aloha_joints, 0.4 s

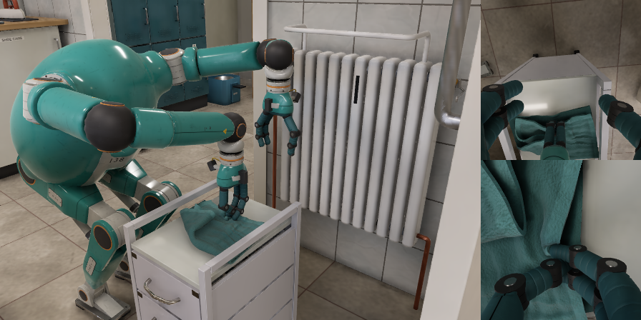R joints 131 50 -91 100 91 -76 -1, 544 -47 524, 0 -1 -100, 17 98 -1, 0, tips 0 5 141, 12 -3 143, -12 -5 142. L joints 133 58 -71 93 -83 98 47, 594 104 671, 0 0 -100, 95 -30 0, 79, tips 0 49 145, 12 -47 147, -12 -47 147. Torso joints 123. Camera 1043 -821 1076, -48 78 -40, 86 51 -2
[2.323, 1.014, -1.244, 1.614, -1.441, 1.709, 0.829, 0.63, 0.000, 0.049, 0.145, 0.012, -0.047, 0.147, -0.012, -0.047, 0.147, 2.283, 0.877, -1.592, 1.751, 1.590, -1.335, -0.024, 0.00, 0.000, 0.005, 0.141, 0.012, -0.003, 0.143, -0.012, -0.005, 0.142, 0.123]

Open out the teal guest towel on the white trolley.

[2.323, 1.014, -1.244, 1.615, -1.441, 1.709, 0.829, 0.63, 0.000, 0.049, 0.145, 0.012, -0.048, 0.147, -0.012, -0.048, 0.147, 2.303, 0.897, -1.575, 1.768, 1.612, -1.359, -0.027, 0.00, 0.000, 0.024, 0.127, 0.012, -0.020, 0.134, -0.012, -0.020, 0.133, 0.123]
